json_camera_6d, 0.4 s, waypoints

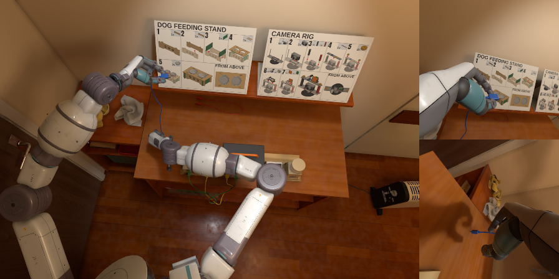R -238 -20 1420, 21 -28 94, -94 -32 11, 24, tips 21 27 153, 22 89 155, 9 54 93. L -189 -243 1038, 73 16 66, 11 93 -35, 2, tips 26 -42 153, 30 -74 155, 9 -56 79. Base. Camera 2181, 1 -38 -93
{"right": {"position": [-0.238, -0.020, 1.420], "rotation": [-0.267, 0.906, 0.330, -0.941, -0.318, 0.113], "gripper": 0.024, "thumb": [0.021, 0.027, 0.153], "index": [0.022, 0.089, 0.155], "middle": [0.009, 0.054, 0.093]}, "left": {"position": [-0.189, -0.243, 1.038], "rotation": [0.676, -0.322, -0.662, 0.105, 0.932, -0.346], "gripper": 0.002, "thumb": [0.026, -0.042, 0.153], "index": [0.030, -0.074, 0.155], "middle": [0.009, -0.056, 0.079]}, "base": [0.000, 0.000, 0.000]}

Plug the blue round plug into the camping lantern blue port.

{"right": {"position": [-0.238, -0.019, 1.420], "rotation": [-0.267, 0.906, 0.330, -0.941, -0.318, 0.113], "gripper": 0.024, "thumb": [0.021, 0.027, 0.153], "index": [0.022, 0.089, 0.155], "middle": [0.009, 0.054, 0.092]}, "left": {"position": [-0.189, -0.243, 1.037], "rotation": [0.677, -0.320, -0.663, 0.113, 0.935, -0.336], "gripper": 0.000, "thumb": [0.031, -0.066, 0.144], "index": [0.029, -0.049, 0.145], "middle": [0.009, -0.055, 0.080]}, "base": [-0.001, 0.000, 0.000]}
